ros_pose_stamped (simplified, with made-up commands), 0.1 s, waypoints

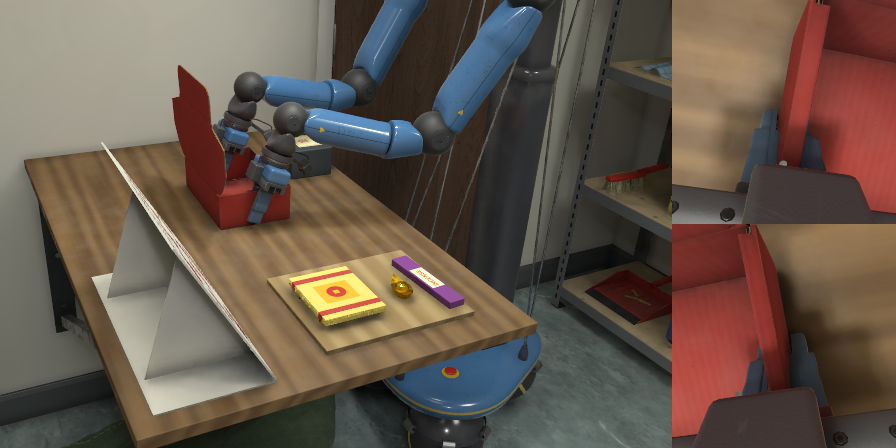R 650 -136 25, 39 1 -92, 2 -100 0, 13. L 641 104 22, 38 1 -93, 3 -100 0, 13. Base. Camera 1132 1493 738, -40 -80 -44, -90 42 5
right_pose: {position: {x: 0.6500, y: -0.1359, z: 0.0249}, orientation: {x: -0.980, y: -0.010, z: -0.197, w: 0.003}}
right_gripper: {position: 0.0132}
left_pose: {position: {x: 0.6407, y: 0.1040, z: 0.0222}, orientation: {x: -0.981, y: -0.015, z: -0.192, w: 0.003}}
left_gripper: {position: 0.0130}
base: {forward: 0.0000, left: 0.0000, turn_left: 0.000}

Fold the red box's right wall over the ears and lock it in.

right_pose: {position: {x: 0.6483, y: -0.1335, z: 0.0050}, orientation: {x: -0.982, y: -0.010, z: -0.188, w: 0.009}}
right_gripper: {position: 0.0099}
left_pose: {position: {x: 0.6399, y: 0.1049, z: 0.0084}, orientation: {x: -0.981, y: -0.014, z: -0.193, w: 0.003}}
left_gripper: {position: 0.0035}
base: {forward: -0.0001, left: 0.0001, turn_left: -0.001}
